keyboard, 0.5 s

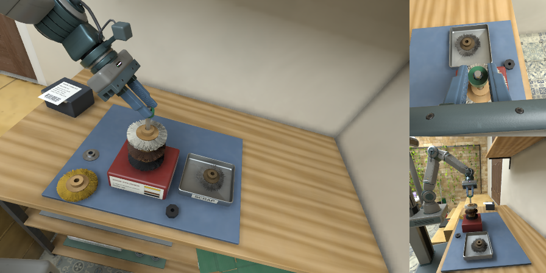R -60 322 385, 73 67 -12, -16 0 -99, 25. Camera 605, 16 70 70, 98 -22 0

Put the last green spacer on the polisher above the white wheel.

> f46 x25
